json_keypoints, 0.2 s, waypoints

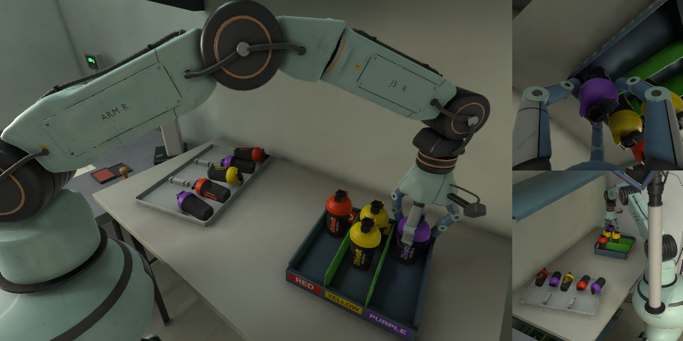R 491 -452 102, 0 -1 -100, -49 87 0, 61, tips 0 -37 146, 34 19 146, -34 19 146. Base. Camera -32 -512 516, 62 59 -51, 67 -74 -5
{"arm": {"points": [491.2, -451.0, 222.3, 510.8, -486.7, 102.5, 470.9, -416.6, 102.2], "thumb": [0.0, -37.2, 146.2], "index": [33.6, 19.4, 146.3], "middle": [-33.9, 19.2, 146.0]}, "base": [0.0, 0.0, 0.000]}

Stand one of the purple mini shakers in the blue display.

{"arm": {"points": [491.2, -451.0, 222.4, 511.5, -487.8, 102.6, 470.4, -415.5, 102.2], "thumb": [0.0, -39.4, 146.2], "index": [34.3, 19.8, 146.2], "middle": [-34.6, 19.5, 146.0]}, "base": [0.1, -0.1, 0.000]}
